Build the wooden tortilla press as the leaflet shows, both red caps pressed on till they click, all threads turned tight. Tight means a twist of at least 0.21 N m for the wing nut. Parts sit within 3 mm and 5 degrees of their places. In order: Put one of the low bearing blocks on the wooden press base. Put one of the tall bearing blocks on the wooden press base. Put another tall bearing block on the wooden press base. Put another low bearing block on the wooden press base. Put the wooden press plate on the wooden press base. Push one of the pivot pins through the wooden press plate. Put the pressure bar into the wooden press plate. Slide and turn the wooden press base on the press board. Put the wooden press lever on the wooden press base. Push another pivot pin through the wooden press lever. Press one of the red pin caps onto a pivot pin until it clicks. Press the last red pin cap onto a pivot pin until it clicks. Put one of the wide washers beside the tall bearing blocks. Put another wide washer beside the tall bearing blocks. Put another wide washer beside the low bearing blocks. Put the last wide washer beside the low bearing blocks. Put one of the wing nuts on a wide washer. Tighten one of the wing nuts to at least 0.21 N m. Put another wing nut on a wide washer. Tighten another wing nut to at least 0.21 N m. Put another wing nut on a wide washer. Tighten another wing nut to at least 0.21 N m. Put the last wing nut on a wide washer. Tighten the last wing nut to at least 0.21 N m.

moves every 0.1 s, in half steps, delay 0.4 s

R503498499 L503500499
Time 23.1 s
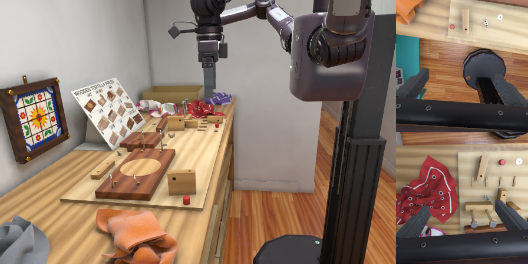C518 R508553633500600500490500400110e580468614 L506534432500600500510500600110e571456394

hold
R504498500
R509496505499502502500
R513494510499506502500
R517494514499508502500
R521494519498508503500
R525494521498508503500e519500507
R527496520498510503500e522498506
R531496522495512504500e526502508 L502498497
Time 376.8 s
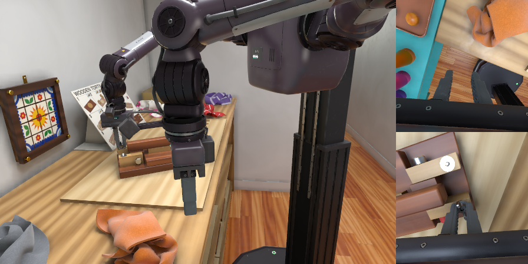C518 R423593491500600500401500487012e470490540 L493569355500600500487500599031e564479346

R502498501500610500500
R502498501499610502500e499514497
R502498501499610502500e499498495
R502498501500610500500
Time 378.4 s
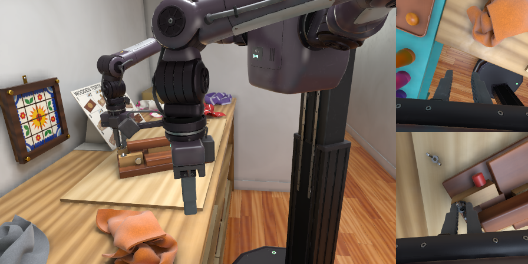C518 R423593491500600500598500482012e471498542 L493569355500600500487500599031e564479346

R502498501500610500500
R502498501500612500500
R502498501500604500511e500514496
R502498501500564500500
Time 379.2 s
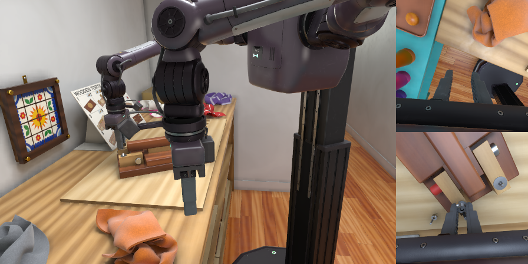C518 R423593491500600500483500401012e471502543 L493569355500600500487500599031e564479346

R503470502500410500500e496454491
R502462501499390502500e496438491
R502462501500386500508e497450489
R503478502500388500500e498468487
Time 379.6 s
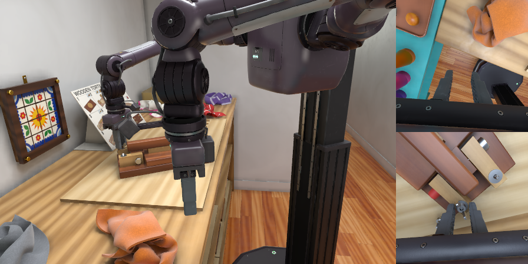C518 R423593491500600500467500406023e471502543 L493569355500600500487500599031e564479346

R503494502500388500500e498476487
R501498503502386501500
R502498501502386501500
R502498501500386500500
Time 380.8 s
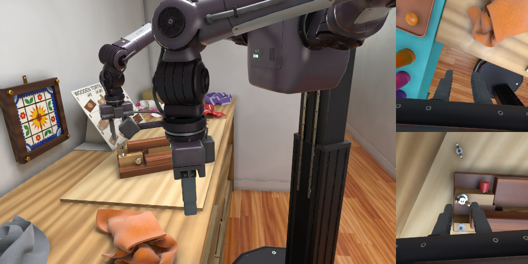C518 R423585491500600500584500554031e471484540 L493569355500600500487500599031e564479346

R502498501500386500500e498508496
R502500504500386500500e498508496
R502500501500388500500e497510494
R502498501500388500500
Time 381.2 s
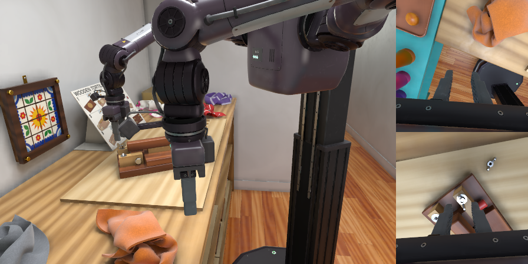C518 R423585491500600500514500599031e471483540 L493569355500600500487500599031e564479346

R502498504500386500500e499502495
R502498501500386500500
R503500502500386500500e498502492
R502498501500386500500e499502495
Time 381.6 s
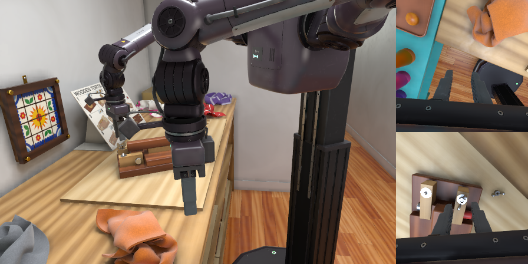C518 R423585491500600500442500582031e471484540 L493569355500600500487500599031e564479346

R503500502500390500500e498502492
R502500501500406500500
R502506501500428500500
R502530501500460500500
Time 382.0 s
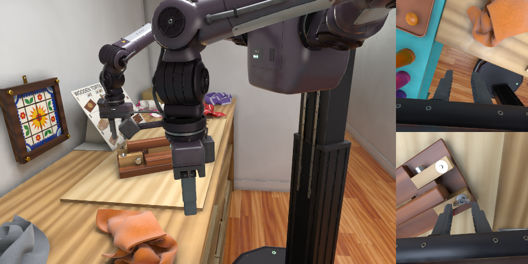C518 R423585491500600500400500498031e471483540 L493569355500600500487500599031e564479346

R502550501500488500469
R503538502
hold
hold
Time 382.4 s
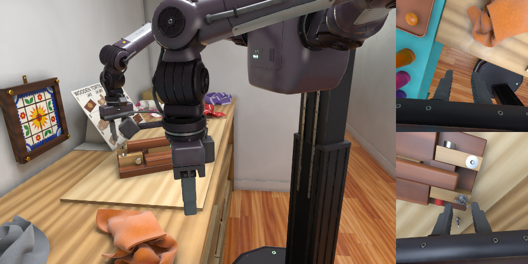C518 R423586491500600500425500434031e471482539 L493569355500600500487500599031e564479346

hold
hold
hold
hold
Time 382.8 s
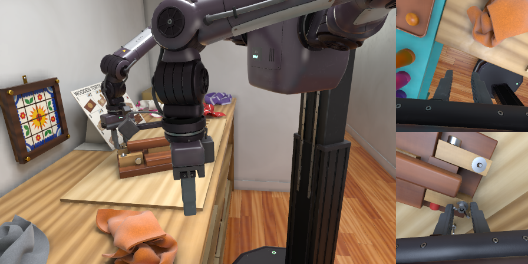C518 R423593491500600500429500430021e470486537 L493569355500600500487500599031e564479346

R502498501500546500500
R502498501500592500500
R502498501500608500500
R502498501500610500500
R502498501500610500500
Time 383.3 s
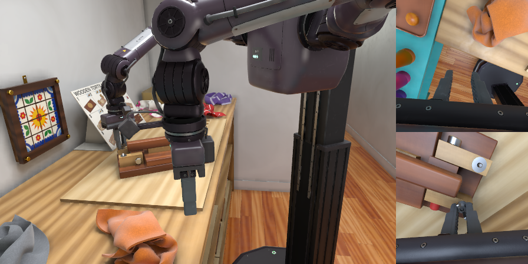C518 R423593491500600500426500433012e470486537 L493569355500600500487500599031e564479346

R502498501500610500500
R502498501499610502500
R502498501499610502500
R502498501500610500500
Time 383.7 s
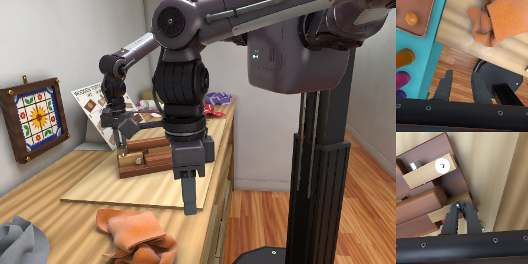C518 R423593491500600500400500498012e470491540 L493569355500600500487500599031e564479346

R502498501499610502500
R502498501499610502500e501510498
R502498501500610500500e499498490
R502498501500610500500
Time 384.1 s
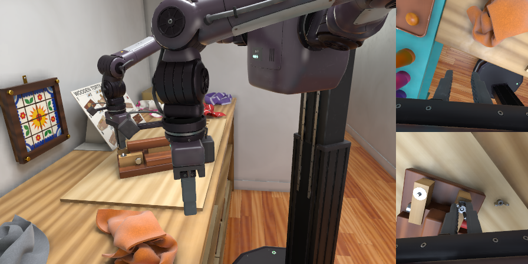C518 R423593491500600500431500573012e470496541 L493569355500600500487500599031e564479346

R502498501500610500500e497500489
R502498501500610500500
R502498501499610502500e497500494
R502498501499610502500
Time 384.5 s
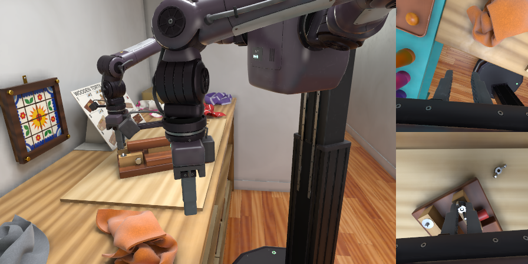C518 R423593491500600500518500598012e471498542 L493569355500600500487500599031e564479346

R502498501500610500500e497498489
R502498501500610500500
R502498501500610500500e497498489
R502498501499610502500
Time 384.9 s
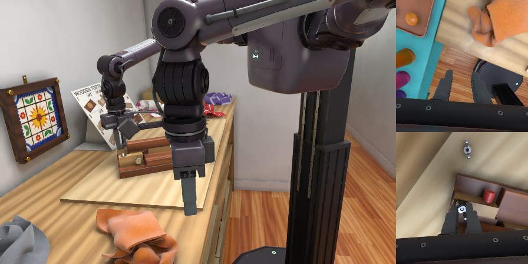C518 R423593491500600500585500552012e471499542 L493569355500600500487500599031e564479346

R502498501499610502500e497498494
R502498501500610500500
R502498501500610500500e500502493
R502498501500610500500e500500493
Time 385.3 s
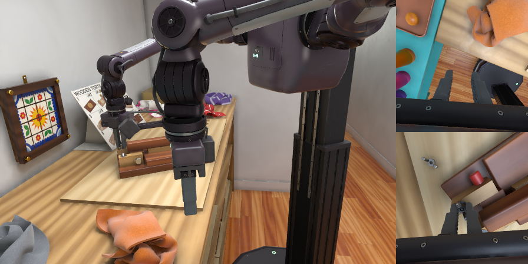C518 R423593491500600500598500482012e471499542 L493569355500600500487500599031e564479346

R502498501500610500500e500500493
R502498501499612502500
R502498501499602502511e499514497
R502498501500564500500
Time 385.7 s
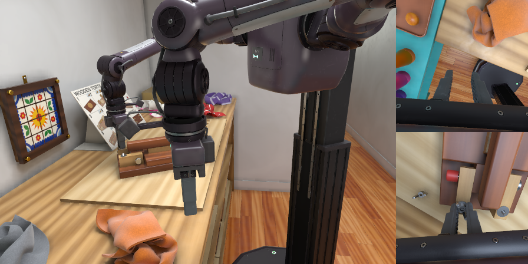C518 R423593491500600500553500415012e471499542 L493569355500600500487500599031e564479346

hold
hold
R503496502500492500500
R503484502500454500500
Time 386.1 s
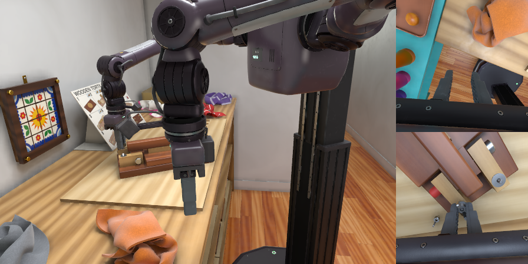C518 R423593491500600500469500405012e471500543 L493569355500600500487500599031e564479346

R502468501499414502500e496466495
R502462501499396502500e496450491 Le492498502
R503464502500392500508e498454492
R503478502501392498500e497470485
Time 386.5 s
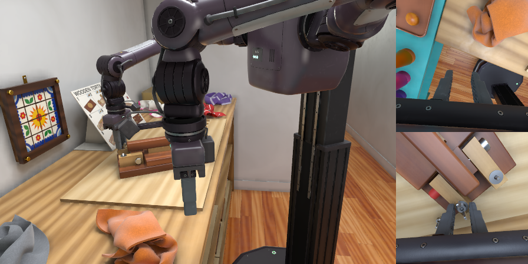C518 R423593491500600500472500404023e471500542 L493569355500600500487500599031e564479346

R502492501500392500500e497478485
R502498501500392500500e497482485
R503500502500392500500
R501498503500392500500
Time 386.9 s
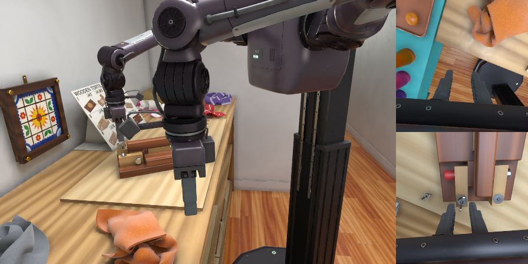C518 R423585491500600500547500412023e471491543 L493569355500600500487500599031e564479346

R501498503500392500500
R502498501499392502500
R503500502499396502500
R503500502502412501500e498504492
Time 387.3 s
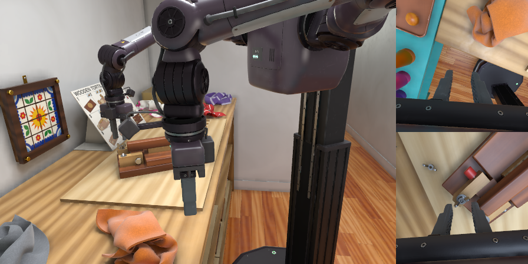C518 R423585491500600500597500475031e471487541 L493569355500600500487500599031e564479346

R503506502502432501500
R501532503500462500500
R502550501500486500469
R503538502500498500500
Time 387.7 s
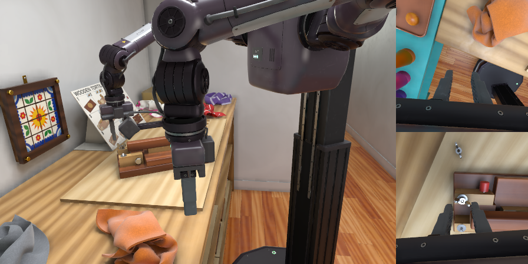C518 R423585491500600500586500551031e471483540 L493569355500600500487500599031e564479346

hold
hold
hold
R502498501
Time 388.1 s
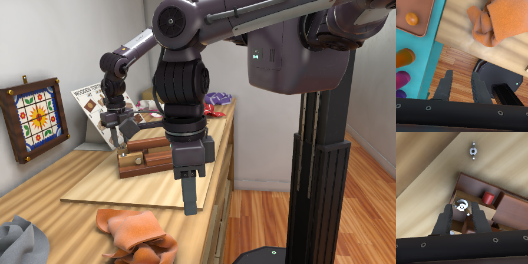C518 R423593491500600500571500571031e470487538 L493569355500600500487500599031e564479346

hold
hold
hold
hold
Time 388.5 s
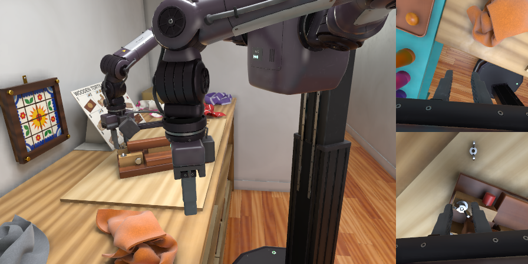C518 R423593491500600500571500570031e470488538 L493569355500600500487500599031e564479346

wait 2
R502498501500550500500
R502498501500598500500
R502498501500616500500
R502498501500618500500
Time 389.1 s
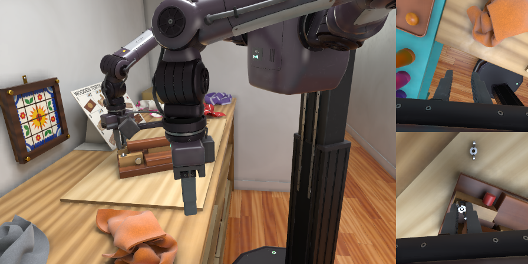C518 R423593491500600500571500570012e470488538 L493569355500600500487500599031e564479346

R502498501500618500500e501524498
R502498501499616502500
R502498501499616502500
R502498501500618500500e500520496
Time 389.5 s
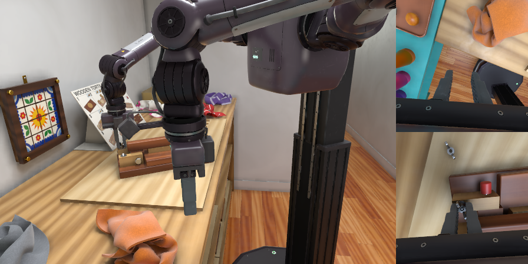C518 R423593491500600500598500519012e470492540 L493569355500600500487500599031e564479346

R502498501500618500500
R502498501499610502500e499504495
R502498501499570502500
R502498501500528500500
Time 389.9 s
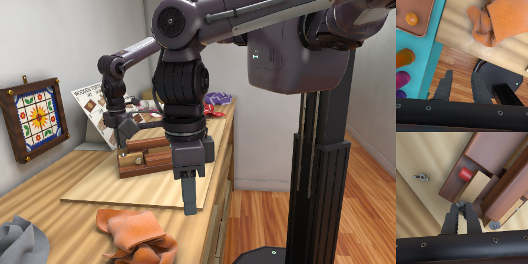C518 R423593491500600500584500445012e470497542 L493569355500600500487500599031e564479346

hold
hold
R502498501500502500518
R502498501500500500500
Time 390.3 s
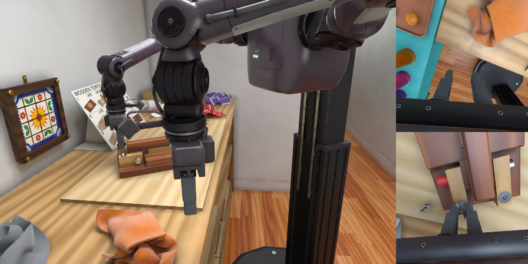C518 R423593491500600500516500401012e471498542 L493569355500600500487500599031e564479346

hold
hold
hold
hold
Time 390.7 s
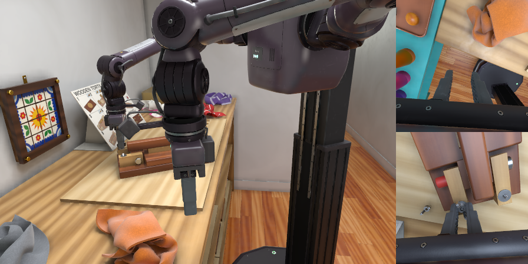C518 R423593491500600500515500401012e471499542 L493569355500600500487500599031e564479346

hold
hold
R503482502
R503462502e499472497
R501446503499494502500e500452500
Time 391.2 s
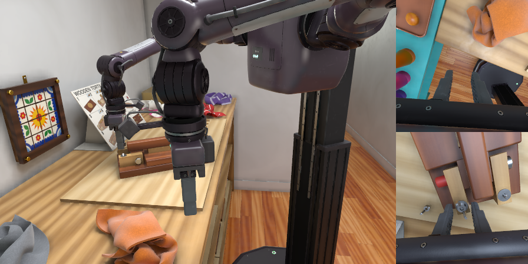C518 R423593491500600500514500401030e470498542 L493569355500600500487500599031e564479346

R499440506500484500500e500446496
R496456514500466500500e501454494
R493478519500448500500e501466494
R493494524501436498500
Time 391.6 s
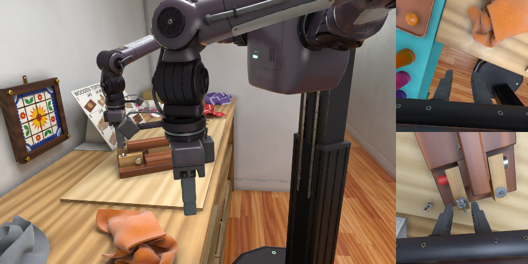C518 R423589491500600500514500401030e471496543 L493569355500600500487500599031e564479346

R490496525500432500500
R490500525500432500500
R490498525500430500500
R492498526500430500500
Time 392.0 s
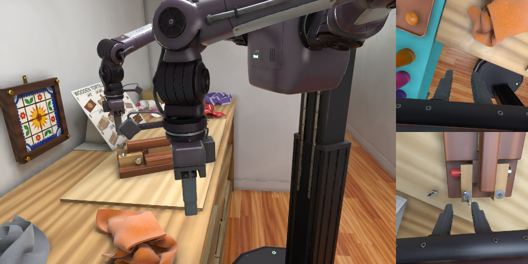C518 R422580494500600500544500410030e471486544 L493569355500600500487500599031e564479346

R492498526500430500500
R491498523500432500500
R490502525500432500500e500504500
R490508525500430500500e498512499
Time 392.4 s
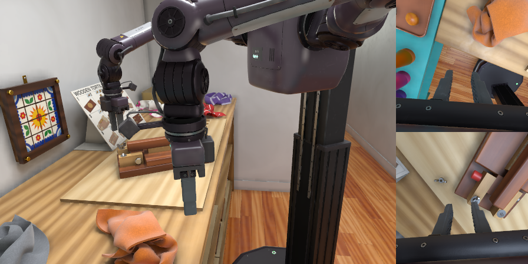C518 R419580499500600500583500445030e472483545 L493569355500600500487500599031e564479346

R490520525500430500500e497518498
R491540523500430500500e494528494
R491556523499432502500e493538492
R492564521502438501500e491546488
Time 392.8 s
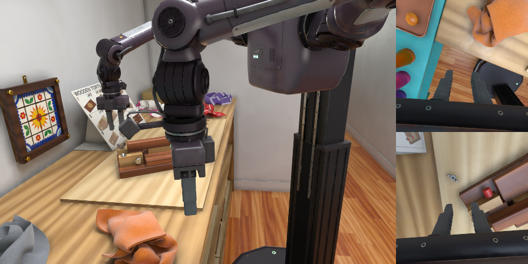C518 R417581504500600500600500494030e473482546 L493569355500600500487500599031e564479346

R493560519502446501500e490544485
R496546514499460502500e493530489
R499528509499476502500e493522492
R501510505500490500500e497514489
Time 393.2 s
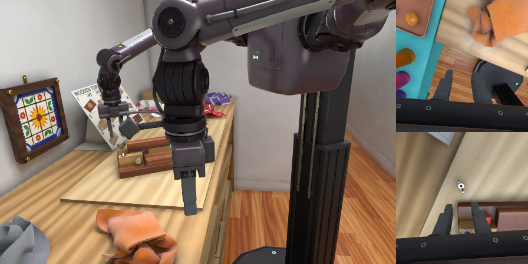C518 R414591509500600500590500544030e472488546 L493569355500600500487500599031e564480346

hold
hold
hold
R502522504
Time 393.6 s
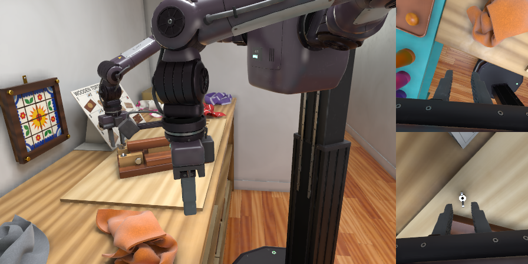C518 R413600512500600500575500566030e471494545 L493569355500600500487500599031e564479346

R501544505
R501548503
R500538500
R502522501
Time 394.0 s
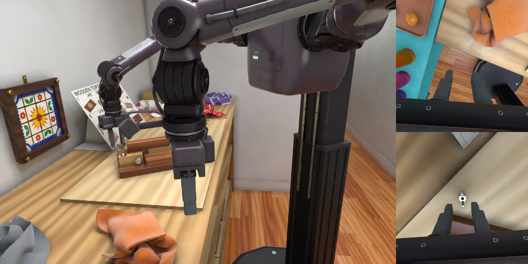C518 R413600512500600500575500566030e471495545 L493569355500600500487500599031e564480346

R503506502
hold
R503496502499500502470
R502498501
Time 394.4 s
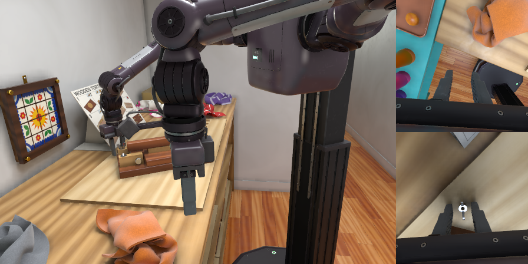C518 R413609512501600500575500566030e470500541 L493569355500600500487500599031e564480346

hold
hold
hold
hold
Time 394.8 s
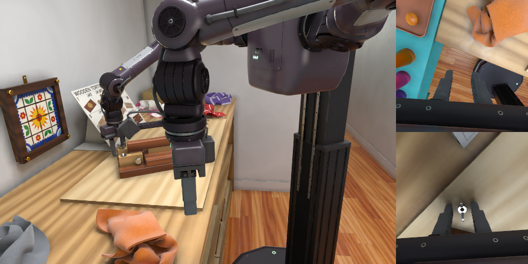C518 R413610512500600500575500566030e471501542 L493569355500600500487500599031e564480346

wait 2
R503478502
R504454500500498500500
R506430494500488500500
R510416487500476500500
